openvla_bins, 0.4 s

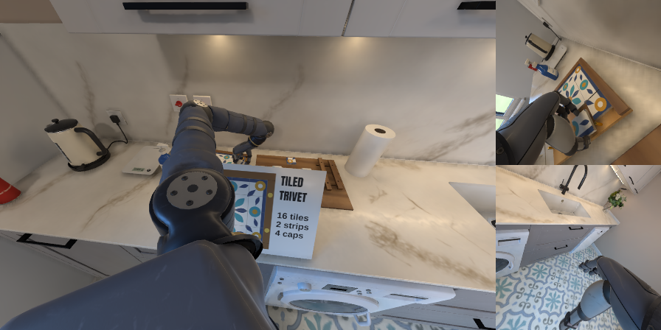R 521 462 -21, 0 73 68, 91 -28 30, 96, tips 15 -12 123, 21 106 124, 4 106 125, -13 107 122, -28 104 102. L -34 -9 829, -5 85 52, 97 16 -16, 27, tips 15 -18 125, 14 -75 125, 6 -45 63, -11 -43 56, -22 -42 51. Base. Head 66 43. Camera 601, 0 -73 -68

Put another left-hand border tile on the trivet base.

128 128 128 128 128 128 255 128 128 128 128 128 128 128 128 128 128 128 128 128 128 128 129 131 134 128 128 128 33 128 128 128 128 128 128 128 128 128 128 128 128 128 128 128 128 128 128 128 128
